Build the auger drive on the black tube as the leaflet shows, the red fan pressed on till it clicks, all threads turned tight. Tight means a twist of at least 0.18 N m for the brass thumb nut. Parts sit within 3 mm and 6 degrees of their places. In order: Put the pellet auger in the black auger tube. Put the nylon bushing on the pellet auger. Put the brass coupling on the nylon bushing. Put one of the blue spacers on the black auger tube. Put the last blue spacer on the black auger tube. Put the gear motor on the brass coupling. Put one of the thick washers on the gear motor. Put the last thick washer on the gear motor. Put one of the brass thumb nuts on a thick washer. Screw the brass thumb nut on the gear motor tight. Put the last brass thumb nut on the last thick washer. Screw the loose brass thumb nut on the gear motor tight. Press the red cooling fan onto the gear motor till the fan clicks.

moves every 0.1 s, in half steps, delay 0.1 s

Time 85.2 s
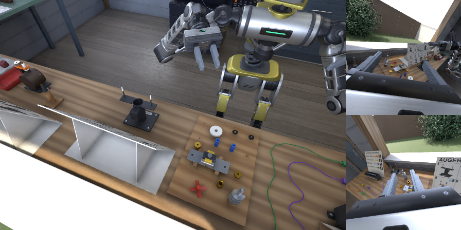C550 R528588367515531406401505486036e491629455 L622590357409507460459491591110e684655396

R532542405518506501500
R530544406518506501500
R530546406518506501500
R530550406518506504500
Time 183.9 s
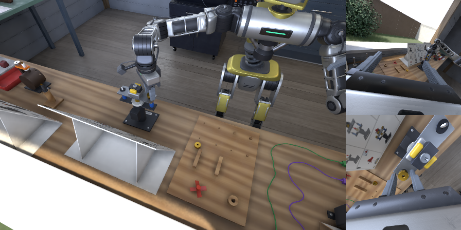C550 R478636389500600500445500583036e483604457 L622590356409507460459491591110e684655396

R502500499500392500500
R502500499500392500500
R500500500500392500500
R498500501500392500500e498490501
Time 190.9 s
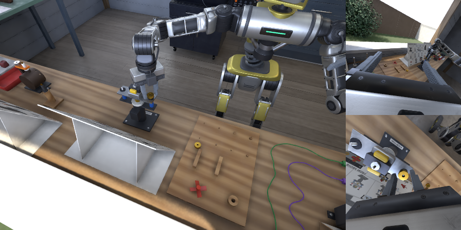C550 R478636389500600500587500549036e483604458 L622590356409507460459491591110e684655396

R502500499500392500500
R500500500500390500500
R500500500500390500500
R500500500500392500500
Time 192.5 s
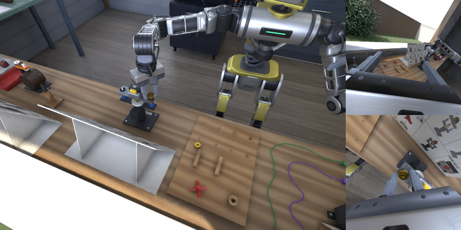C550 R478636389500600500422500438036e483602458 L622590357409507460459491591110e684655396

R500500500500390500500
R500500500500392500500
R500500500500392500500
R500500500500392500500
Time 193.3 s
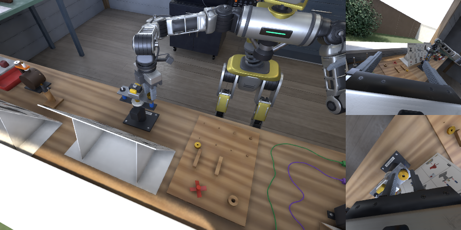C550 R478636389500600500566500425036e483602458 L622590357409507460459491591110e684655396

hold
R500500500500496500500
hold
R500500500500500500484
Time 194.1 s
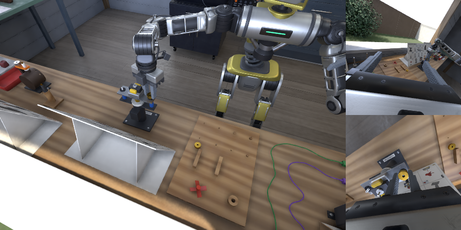C550 R478636389500600500580500440026e483602458 L622590357409507460459491591110e684655396

R500500500500534500500
R500500500500560500500
R500500500500588500500
R500500500500604500500e500496503
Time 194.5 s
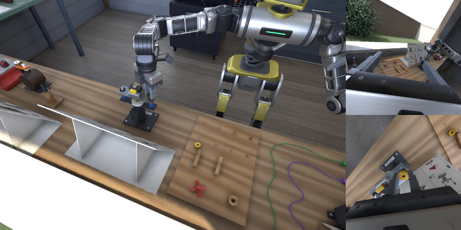C550 R478636389500600500556500417026e483602458 L622590357409507460459491591110e684655396

R500500500500608500500
R500500500500608500500
R500500500500608500500
R500500500500610500500
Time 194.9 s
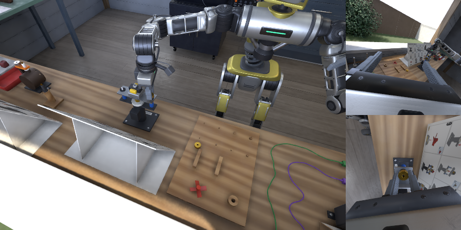C550 R478636389500600500477500403026e483602458 L622590356409507460459491591110e684655396

R500500500500610500500
R500500500500608500500
R500500500500608500500
R500500500500608500500
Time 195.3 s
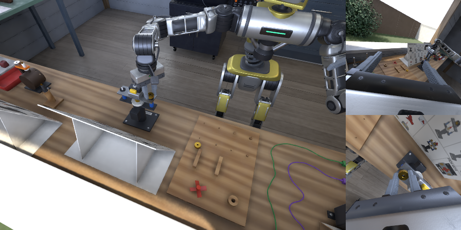C550 R478636389500600500413500451026e483602458 L622590356409507460459491591110e684655396

R501500502500608500500
R501500502500610500500
R501500502500610500500
R501500502500608500500e499496506
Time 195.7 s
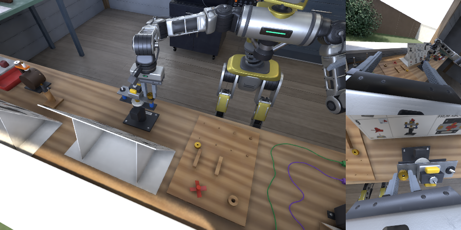C550 R478636389500600500405500532026e483603458 L622590356409507460459491591110e684655396

R501500502500608500500
R501498502500608500500
R501498502500608500500
R501498502500610500500
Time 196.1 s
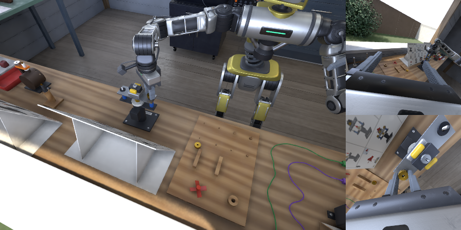C550 R478636389500600500459500591026e483603458 L622590356409507460459491591110e684655397

R501498502500610500500
R503498500499608498500
R503498500499608498500
R502498499500608500500
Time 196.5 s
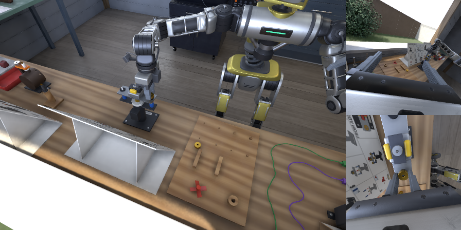C550 R478636389500600500540500592026e483604458 L622590356409507460459491591110e684655397

R500498500500608500500
R500498500500596500500
R500498500500574500500
R500498500499546498500
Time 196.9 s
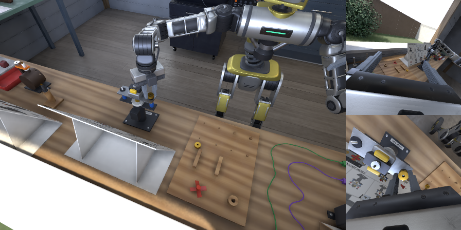C550 R478636389500600500592500540026e483604457 L622590356409507460459491591110e684655397

R502498499499520498500
hold
hold
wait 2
R500498500500500500510
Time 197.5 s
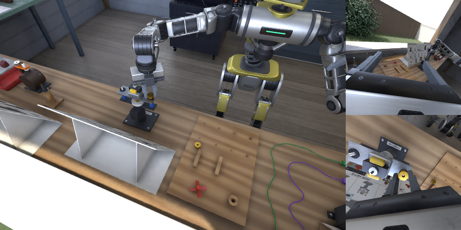C550 R478636389500600500597500526026e483605457 L622590357409507460459491591110e684655397

hold
hold
hold
R500502500500488500500
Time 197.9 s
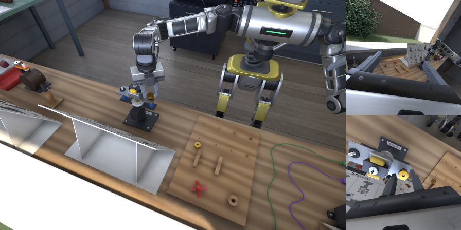C550 R478636389500600500597500526036e483605457 L622590357409507460459491591110e684655397

R500500500500466500500
R500500500500440500500
R500500500500412500500
R500500500500396500500
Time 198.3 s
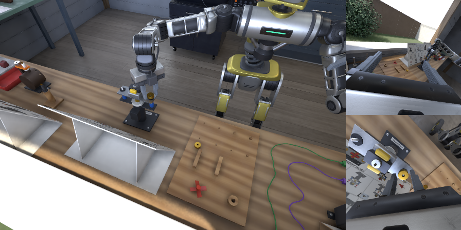C550 R478636389500600500582500557036e483605457 L622590357409507460459491591110e684655397

R500500500500392500500
R500500500500392500500
R500500500500392500500
R500500500500392500500
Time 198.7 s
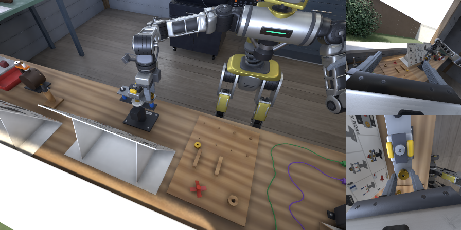C550 R478636389501600500514500599036e483604457 L622590357409507460459491591110e684655397

R500500500500392500500
R500500500498390501500
R500500500498390501500e498490507
R501500502500392500500
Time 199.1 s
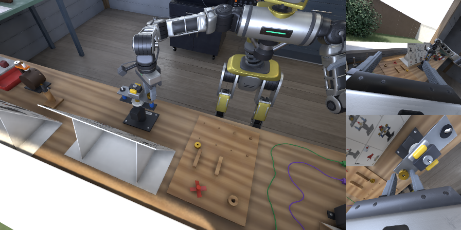C550 R478636389500600500436500577036e483604458 L622590357409507460459491591110e684655397

R500498500500392500500
R500500500500392500500
R500500500500392500500
R500500500500390500500
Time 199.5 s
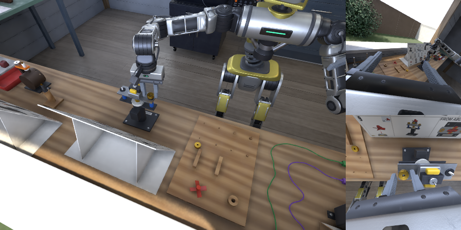C550 R478636389500600500400500506036e483602458 L622590357409507460459491591110e684655396

R500500500500390500500
R500500500500392500500
R500500500500392500500
R500500500500392500500
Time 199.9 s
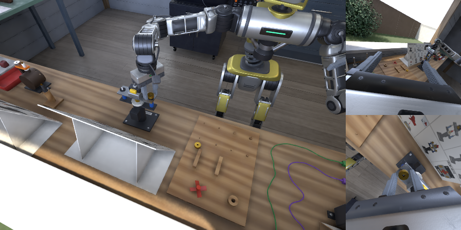C550 R478636389500600500429500430036e483602458 L622590357409507460459491591110e684655396

R500500500500392500500
R500500500500392500500
R500500500500390500500
R500500500500390500500
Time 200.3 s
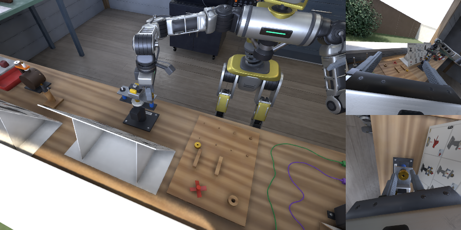C550 R478636389500600500503500400036e483602458 L622590357409507460459491591110e684655396

R500500500500392500500
R500500500500404500500
R500500500500428500500
R500500500500456500500
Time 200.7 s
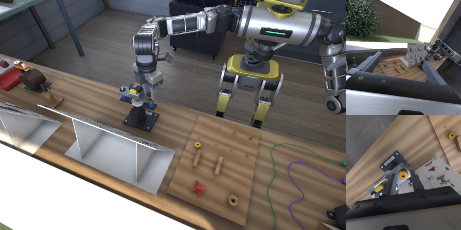C550 R478636389500600500571500430036e483602458 L622590357409507460459491591110e684655396

R500500500500480500500
hold
hold
R500500500500502500480
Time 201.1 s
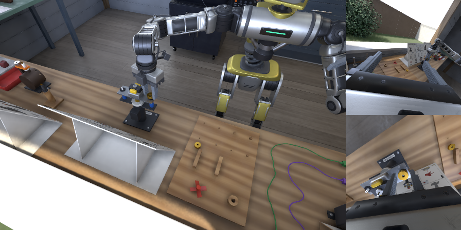C550 R478636389500600500581500441036e483602458 L622590357409507460459491591110e684655396

hold
R500500500500500500500
hold
R500500500500512500500
R500500500500532500500
